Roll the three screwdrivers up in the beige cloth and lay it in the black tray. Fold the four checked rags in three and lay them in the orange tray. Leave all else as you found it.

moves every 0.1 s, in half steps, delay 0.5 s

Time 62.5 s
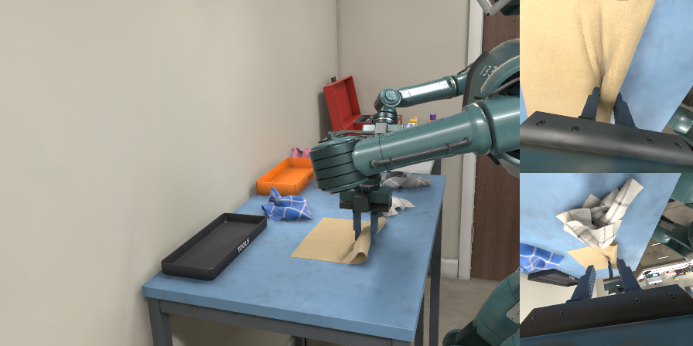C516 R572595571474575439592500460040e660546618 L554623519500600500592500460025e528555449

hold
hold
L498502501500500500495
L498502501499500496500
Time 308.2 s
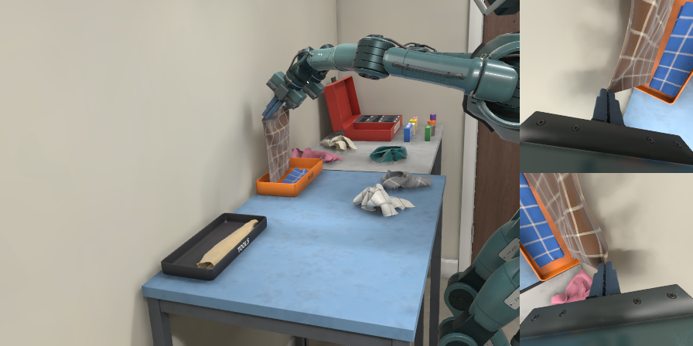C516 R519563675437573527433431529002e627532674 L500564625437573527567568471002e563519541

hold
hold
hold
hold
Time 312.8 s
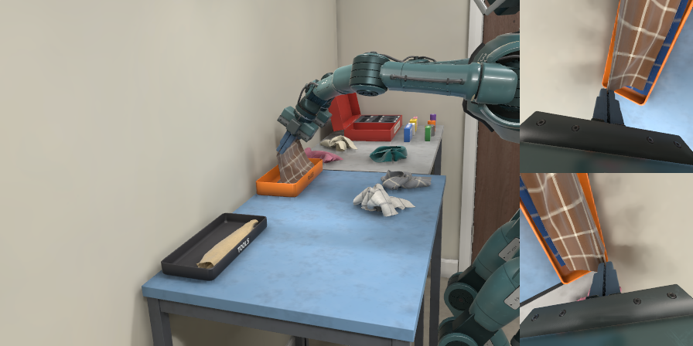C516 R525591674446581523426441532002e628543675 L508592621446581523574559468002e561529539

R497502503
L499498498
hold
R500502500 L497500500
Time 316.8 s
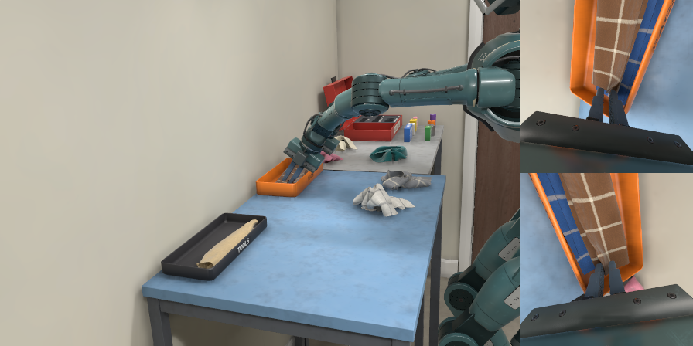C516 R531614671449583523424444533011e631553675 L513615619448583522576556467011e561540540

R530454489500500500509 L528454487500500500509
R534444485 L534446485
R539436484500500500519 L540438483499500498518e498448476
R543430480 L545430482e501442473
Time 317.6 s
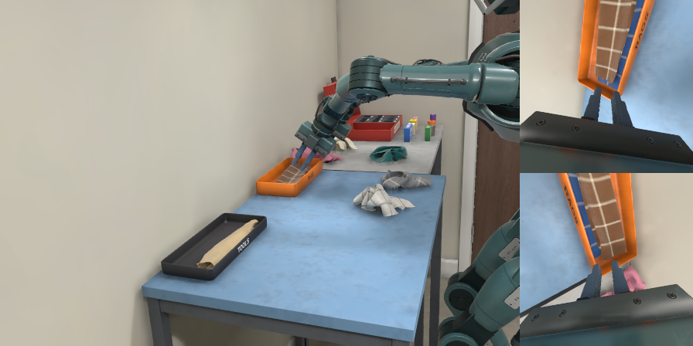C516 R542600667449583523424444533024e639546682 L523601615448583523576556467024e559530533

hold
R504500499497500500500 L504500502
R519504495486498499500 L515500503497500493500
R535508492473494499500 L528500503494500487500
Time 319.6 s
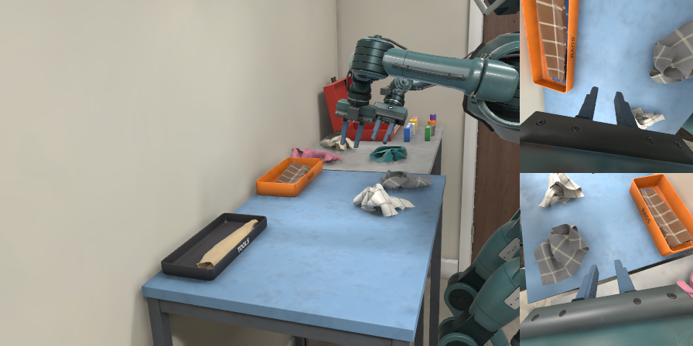C516 R593595656454575453416480551030e690543692 L563589615482598507590519461030e562519538

R517498496479496499500 L514500501497500490500
L506500501499500496500
hold
hold
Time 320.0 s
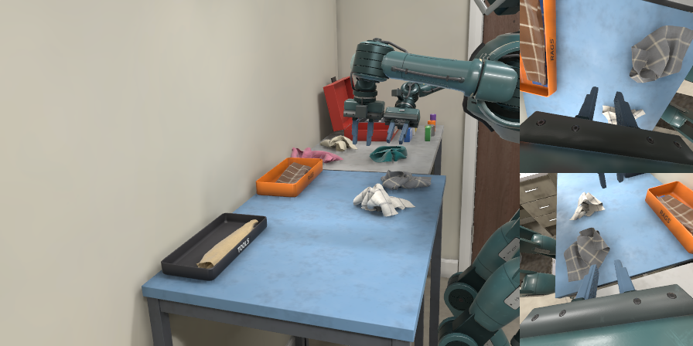C516 R604596654458561433413494550030e699541690 L572588616494600503592506461030e563521541

L503504497502486496500
L507508497505474491500
L510510497507468489500e492504484
L512510496507468489497
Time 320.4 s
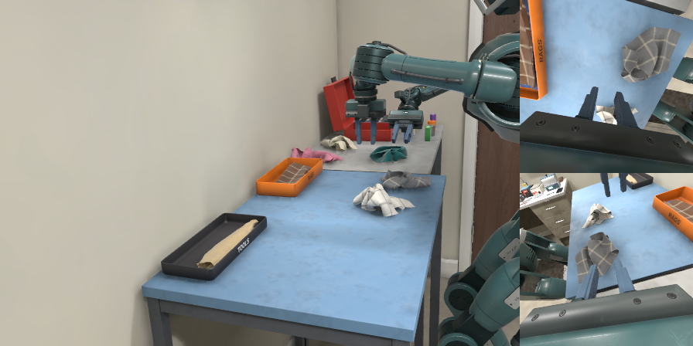C516 R608596654460553425412500548030e700541690 L574588616501600500592499460030e563523542

L515510496506468488500
L513512494506468488500
L515512496506470488500
L516512495506470488500
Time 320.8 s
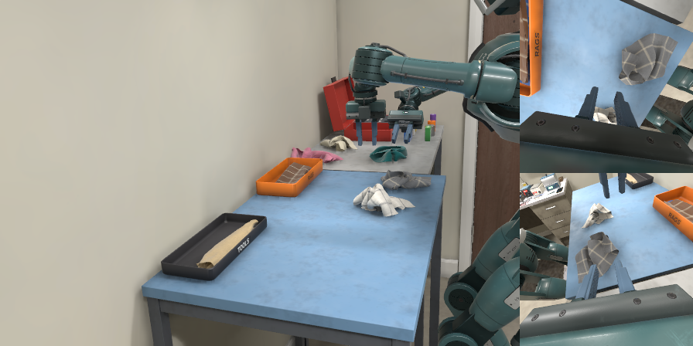C516 R608596654460553425412500548030e700541690 L575589616505600503596496472030e563524541

L516512495506468488500
L515512493507468489500e491506474
L515514493507470489500e493504475
L515514493507470487500e493506475
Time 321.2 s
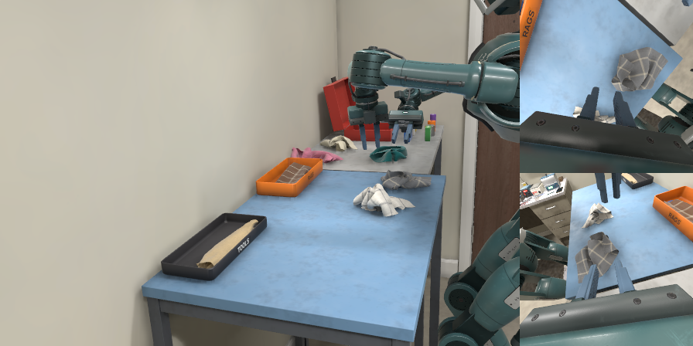C516 R608596654460553425412500548030e700541690 L578592615512599509599489495027e561526537

L516514495507468487500e493510475
L516514495506468488500
L516514495506470488500
L515514493506470488497
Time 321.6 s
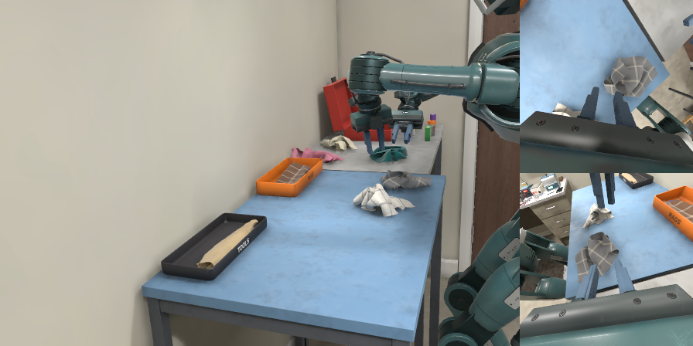C516 R608596654460553425412500548030e700541690 L582594614517597517596480518027e559528532

L515514493506468488500
L513512494506468488500
L512512496507470489500
L512512496507470489500
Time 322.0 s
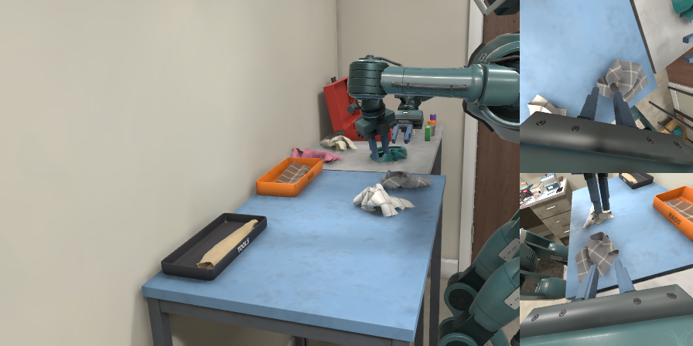C516 R608596654460553425412500548030e700541690 L585597612521594525587470538027e557530527

L512510496506468488500
L512510496506468488500e499500486
L510510497506468488500
L507508497507468489500
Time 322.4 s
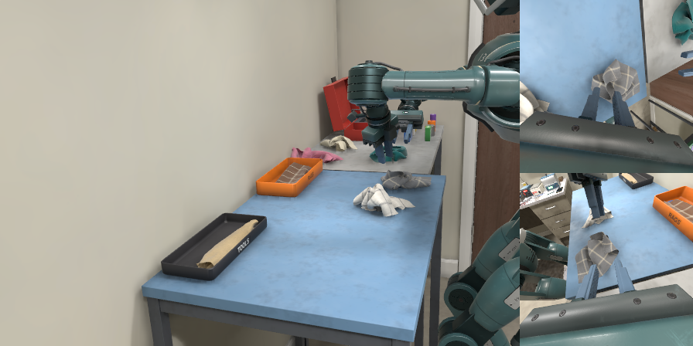C516 R608596654460553425412500548030e700541690 L588600611523591535573461556024e556532522

L507508497506468488500
L506506498506468488500
L504506499506468488500
L503504500507472489500
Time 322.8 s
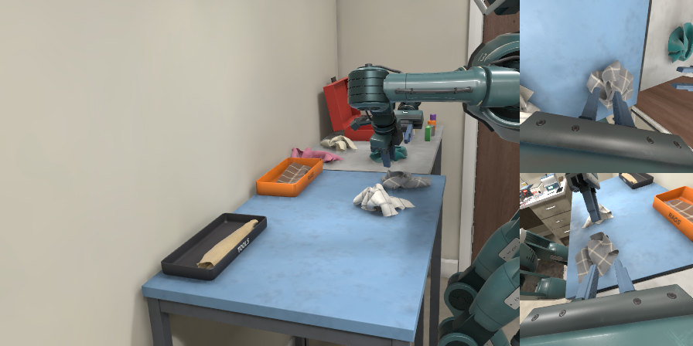C516 R608596654460553425412500548030e700541690 L591602610522588542557453567024e556534518

L500500500505482493500
L500500500
hold
hold
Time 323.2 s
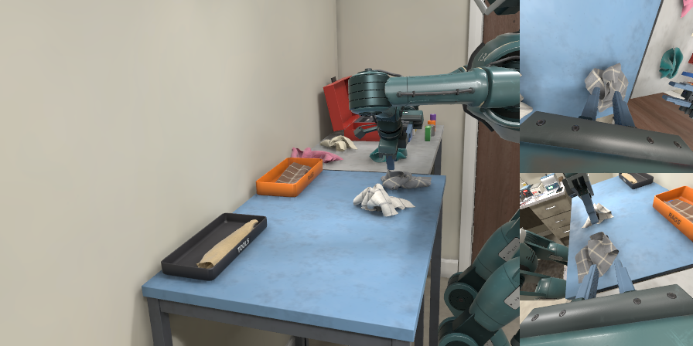C516 R608596654460553425412500548030e700541690 L592604610517584552533446577024e555536515

L502512506500500500496
L504522515500500500494e501506520
L505530522e503516529
L503530523e503520526
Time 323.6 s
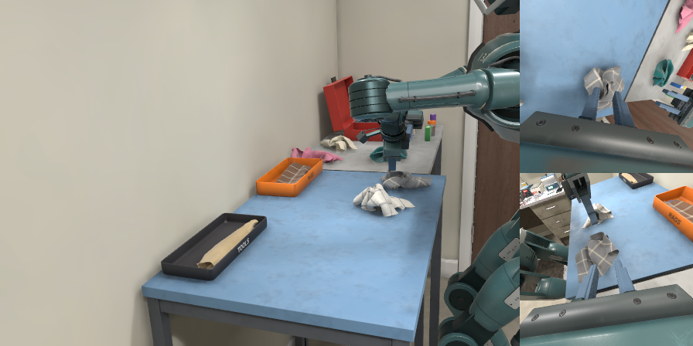C516 R608596654460553425412500548030e700541690 L593604610515582556522442579024e555539513

L504528517
L503522513
L502514509
hold
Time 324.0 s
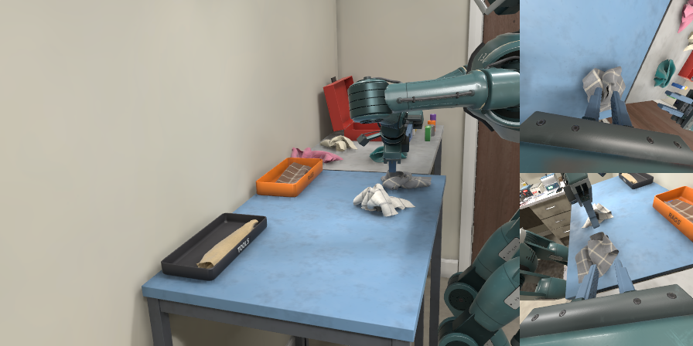C516 R608596654460553425412500548030e700541690 L593607612515582556522442579018e555540515

hold
hold
L502498499500500500482
hold
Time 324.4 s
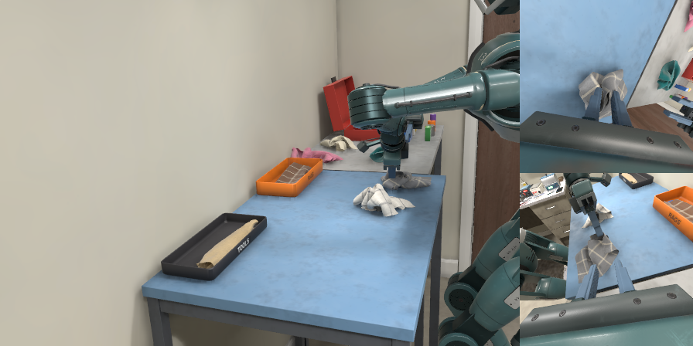C516 R608596654460553425412500548030e700541690 L594613615515582556522443579018e556544519

L500498500
hold
hold
hold
hold
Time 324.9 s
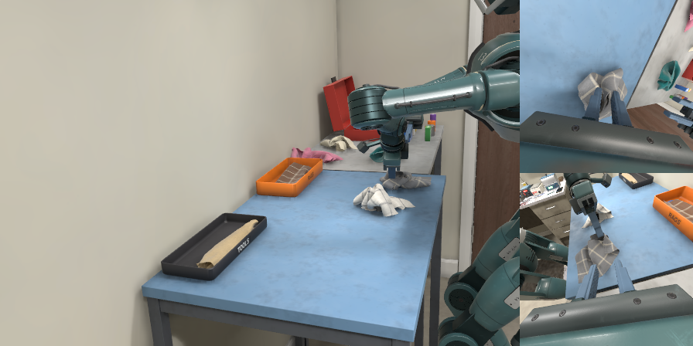C516 R608596654460553425412500548030e700541690 L594613615515582556522442579017e556544520

hold
hold
hold
hold
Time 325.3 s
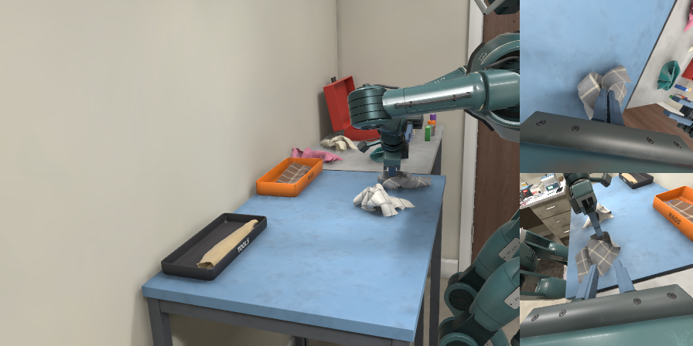C516 R608596654460553425412500548030e700541690 L594613615515582556522442579002e556544520

hold
R493502498505510491500
R486504496510518481500
R481504495512522477500
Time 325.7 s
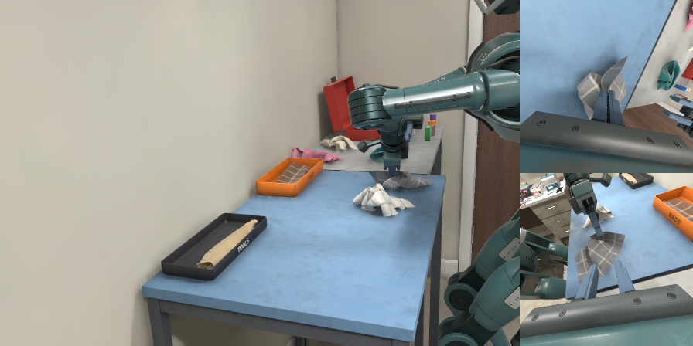C516 R608596654460553425412500548030e700541690 L594613615515582556522442579002e556544520

R479504496512522477500
R477504498512524477500
R476504499511524478500
R475504497511524478500
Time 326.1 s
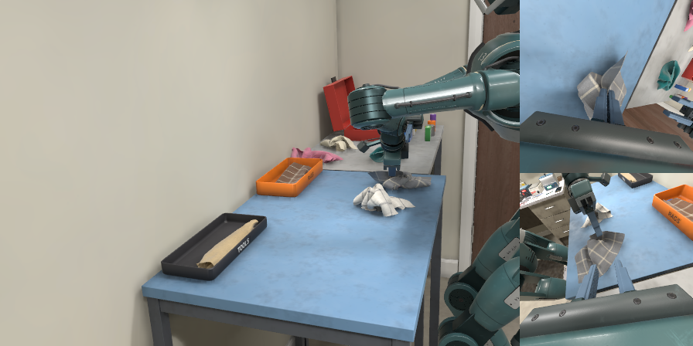C516 R607596653459555427413502550030e700541690 L594613616515582556522442579002e556544520

R475504497512522477500
R475504497512524477500
R473502496512524477500
R473502496512524477500e452498508
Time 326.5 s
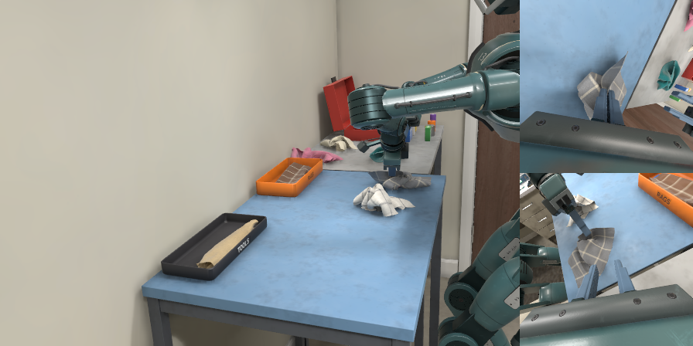C516 R603597653458568439424510564030e698541690 L594613615515582556522442579002e556544520

R473504496512524477500e445498506
R473502496512524477500
R473502496512524480500
R473502496512524480500
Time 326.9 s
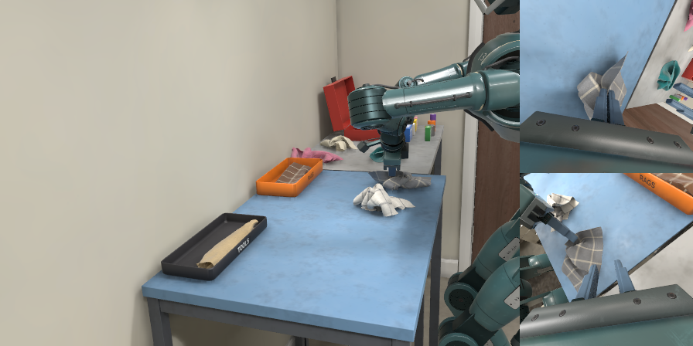C516 R597598652461579452438516577030e692543692 L594613615515582556522442579002e556544520

R477502493512524477500
R475500492512524477500
R477502490511522478500
R480502491511522478500
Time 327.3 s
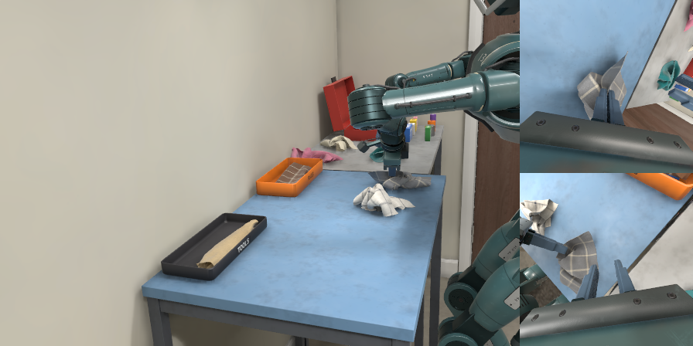C516 R591598651468588466455518588030e680543693 L594613615515582556522442579002e556544520

R482500491512524477500
R482498491514524479500
R483500488514522479500
R487500487511522478500
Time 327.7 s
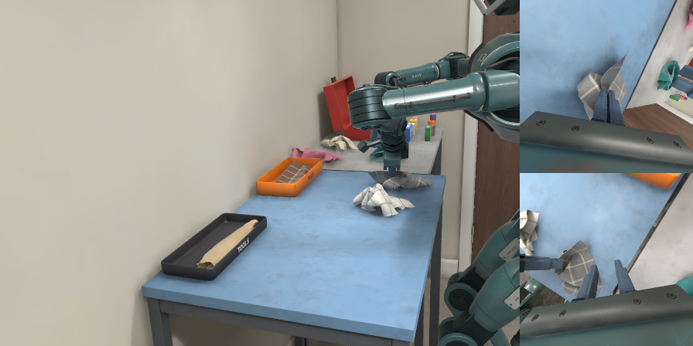C516 R586598649477595478474516595030e667543692 L594613615515582556522442579002e556544520

R491500486511522478500
R493500485509524480500
R493502482506524479500
R494506479499526480500
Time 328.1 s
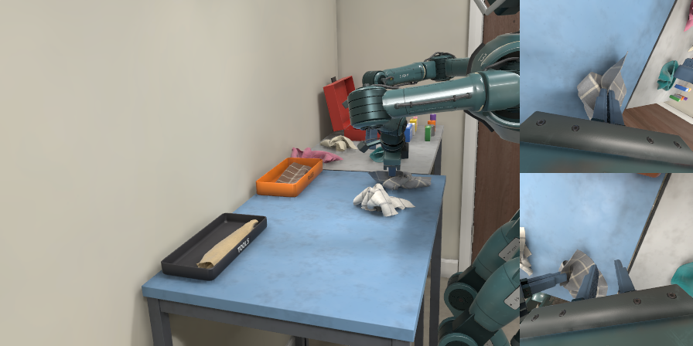C516 R582598647491599489494510599030e653542689 L594613615515582556522442579002e556544520

R493508475495526481500
R493514472493528482500
R493516472492528484500
R493520472492528484500
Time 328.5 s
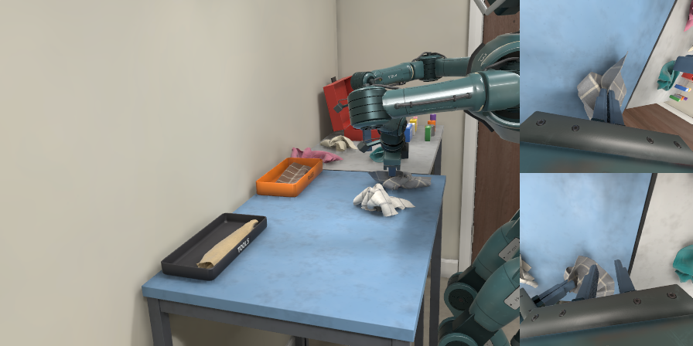C516 R579598644505600497512502599030e641541684 L594613615515582556522442579002e556544520

R493520475492526484500
R494520477493526482500
R494518477493528482500
R496514480493528482500
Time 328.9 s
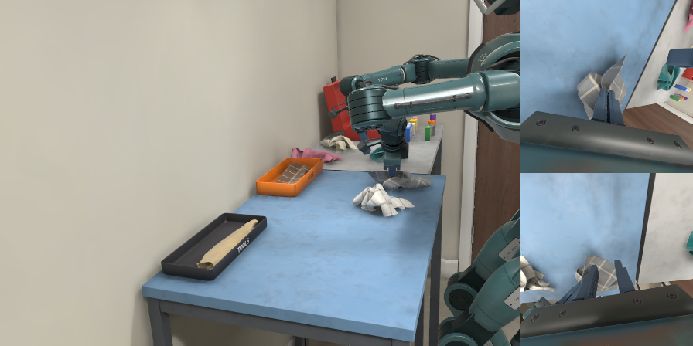C516 R578600639519598492531502595030e634542679 L594613615515582556522442579002e556544520

R497510484492526484500
R498506491494516489500
hold
hold
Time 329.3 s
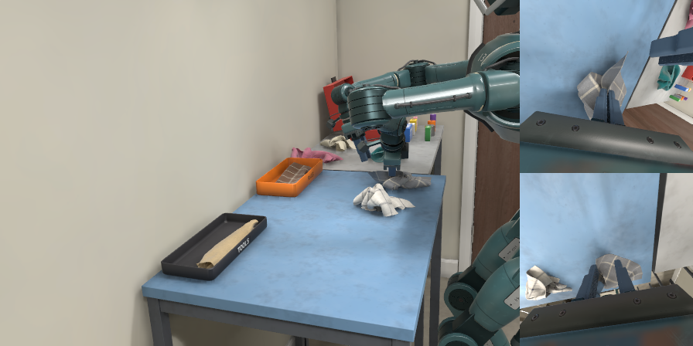C516 R576605634529594481550502587030e629546675 L594613615515582556522442579002e556544520

R508516494501500502496
R514534489501500502492
R516540487
R511534488
